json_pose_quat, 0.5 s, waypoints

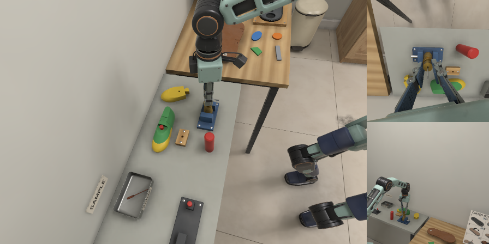R 598 -224 924, 1 -1 -100, 8 100 -1, 23. Camera 665 185 1472, 4 -51 -86, -99 11 -11
{"arm": {"position": [0.598, -0.224, 0.924], "rotation": [0.006, 0.043, 0.999, -0.003], "gripper": 0.023}}

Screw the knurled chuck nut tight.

{"arm": {"position": [0.597, -0.225, 0.924], "rotation": [0.004, 0.557, 0.830, 0.001], "gripper": 0.000}}
